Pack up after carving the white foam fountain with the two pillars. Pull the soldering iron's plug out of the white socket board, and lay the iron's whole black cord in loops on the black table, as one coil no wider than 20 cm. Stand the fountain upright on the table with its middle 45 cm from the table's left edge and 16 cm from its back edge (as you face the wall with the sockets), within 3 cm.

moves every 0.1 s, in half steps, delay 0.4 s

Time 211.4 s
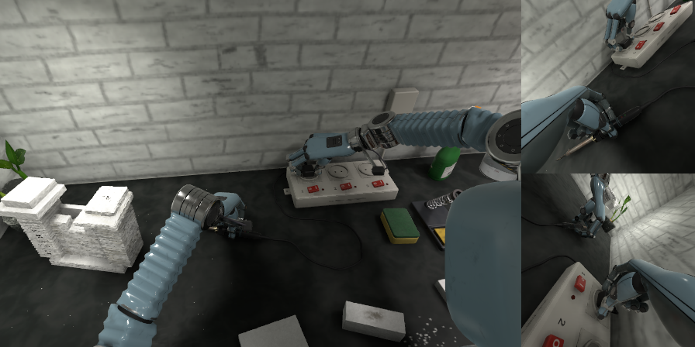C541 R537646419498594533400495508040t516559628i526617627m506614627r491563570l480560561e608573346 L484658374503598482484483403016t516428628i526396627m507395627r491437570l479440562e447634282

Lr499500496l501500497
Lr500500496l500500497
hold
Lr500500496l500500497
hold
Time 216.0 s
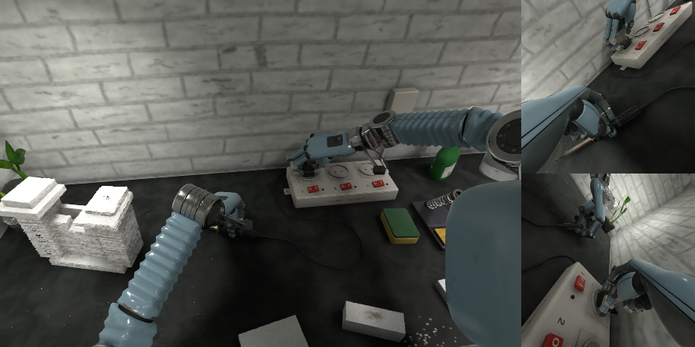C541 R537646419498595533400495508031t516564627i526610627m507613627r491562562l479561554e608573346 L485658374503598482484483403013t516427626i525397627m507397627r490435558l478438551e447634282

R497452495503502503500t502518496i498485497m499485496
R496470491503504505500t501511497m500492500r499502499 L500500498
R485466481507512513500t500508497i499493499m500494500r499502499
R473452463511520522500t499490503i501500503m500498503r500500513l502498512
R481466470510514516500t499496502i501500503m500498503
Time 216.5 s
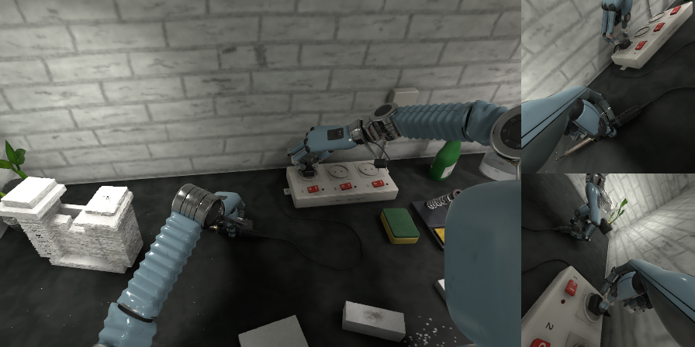C541 R536638418497594533400494508006t517578625i525599625m506602624r491563559l478562551e608569344 L485657374503598482484483403013t516427626i525397627m507397627r490435558l478438551e447634282

R496492491503504505500t499499502i501500502m500497502
Rt500501500i501498500m500496500
Rt500502500r500500501
R501498498t500505498i500499499m500499499r500499500l501500499
R502502500r500500499
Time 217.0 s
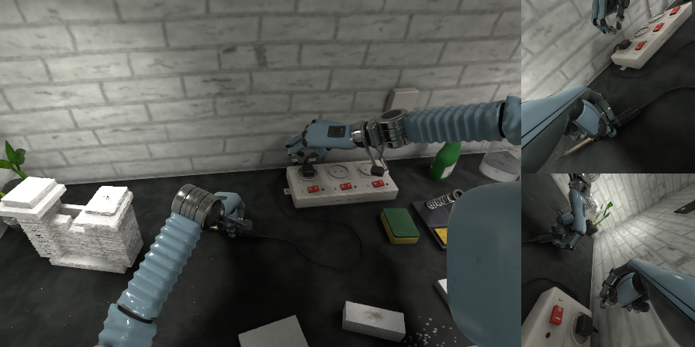C541 R532631413490591540403482518001t516578627i525595628m506596628r491563571l479560563e619565341 L485658374503598482484483403013t516427626i525397627m507397627r490435558l478438551e447634282

R503506503495498497500t500496501i500509501m501509501
R506508507493496496500t500484503i502515502m501520501r500500501 Lt501485494
R506508509493496496500t500478503i501523501m500518501r500500501l500500501
R508512508491496496500i500518500m500517500 L502500500
R508512508491496496500t500491500i499511499
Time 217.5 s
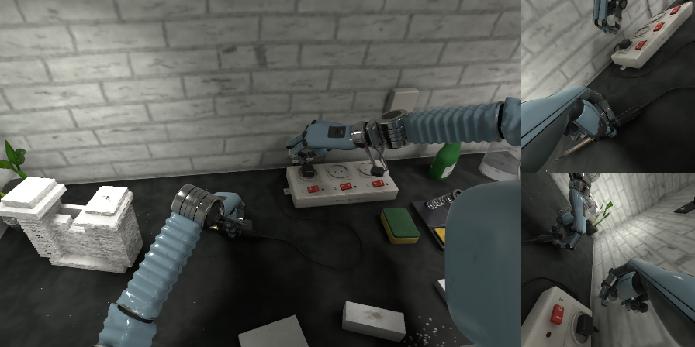C541 R532632414490592539403483517000t516582625i526595627m507595627r491563571l480560562e618565342 L485658374503598482484483403013t516427626i525397627m507397627r490435558l478438551e447634282

R506512509491494496500t500496498
R506510509492494494500t500498498
R508510508492496494500
R508510508491496496500
R506512509491496496500
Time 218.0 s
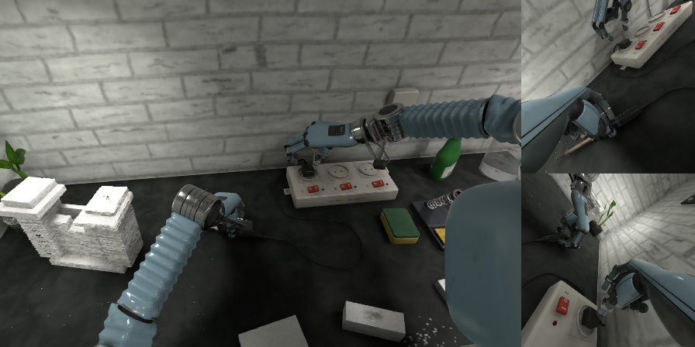C541 R534635416492595530402488513044t516559629i526619628m507619628r491563572l479560563e611566343 L485658374503598482484483403013t516427626i525397627m507397627r490435558l478438551e447634282

R506512507493496496500
R506514507493496496500
R506514507493496496500
R503518503495496497500
R503520503498498499500
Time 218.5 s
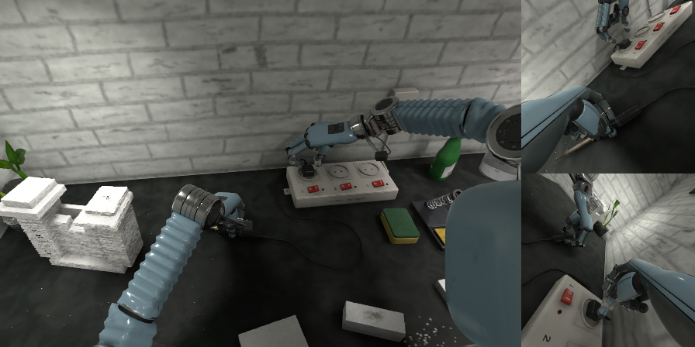C541 R536638418496597522401494510043t516559627i526619628m507619628r491563572l479560563e605571345 L485658374503598482484483403013t516427626i525397627m507397627r490435558l478438551e447634282

R502522501
R502522500
R502516500
hold
R500500500
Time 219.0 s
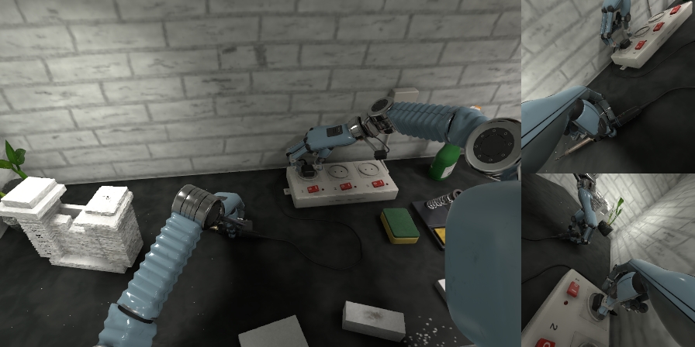C541 R537644419498598518400496507043t516559627i526619628m507619628r491563572l479560563e602578347 L485658374503598482484483403013t516427626i525397627m507397627r490435558l478438551e447634282

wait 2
Rt500505500i500495500m500495500
hold
Ri500495500m500495500
Rt500498500i500495500m500500499
Ri500495500
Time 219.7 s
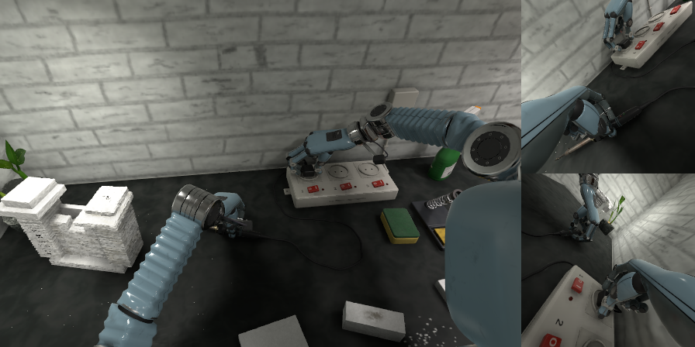C541 R537646419498598518400496507042t516560627i526619628m507618628r491563572l479560563e602579347 L485658374503598482484483403013t516427626i525397627m507397627r490435558l478438551e447634282

Ri500495500
Rt500501500i499499500m500499500l501500499
Rt501509499i499496499m499495499r500500497l501500497
Rt501515498i499493498m499491498r500499496l501500496
Rt501517498i499490498m499490498
Rt501517498i499489498m500488498r500500496l501500496
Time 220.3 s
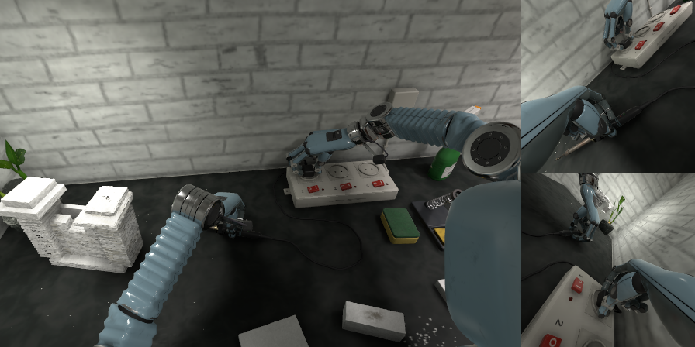C541 R537646419497598518400496507037t516560627i526611628m507616627r491563572l479560563e602579347 L484658374503598482484483403013t516427626i525397627m507397627r490435558l478438551e447634282

Ri498488498r500500496
Rl501500497
Rt501515497r499500496l500500497
hold
Rr499500496l500500497
